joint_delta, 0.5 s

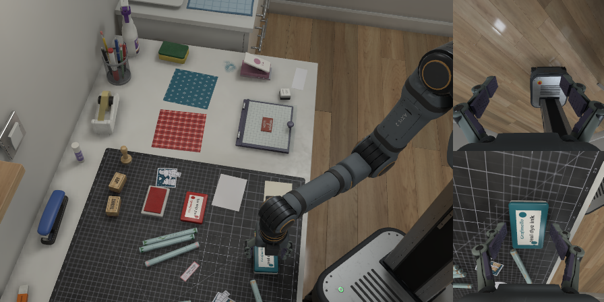R joints 9 5 92 5 -102 -52, 471 -244 31, -1 0 -100, -79 61 0, 78. L joints 21 0 78 0 -99 0, 532 217 38, 0 0 -100, 0 -100 0, 106. Torso joints 749. Camera 871 55 1192, -36 -44 -82, -81 59 4

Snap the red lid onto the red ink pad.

R502563549508505327509 L500500500499500500500
